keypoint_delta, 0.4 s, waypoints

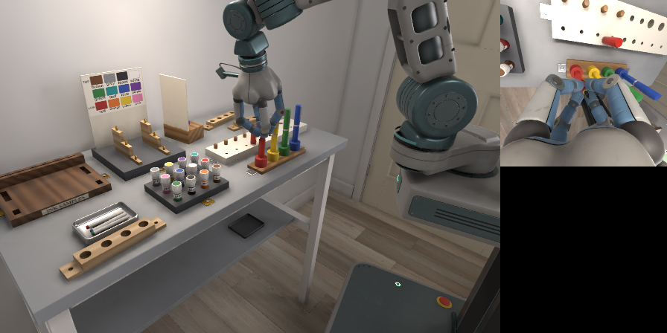R 42 298 733, 18 97 18, 96 -21 16, 7, tips 0 -13 156, 15 0 157, 0 12 157, -11 0 156. Base. Camera 408, 2 48 88, 100 -4 0

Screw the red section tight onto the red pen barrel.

R500500501493502500507499502t500497500i503500500m500504500r497500500 B500500500
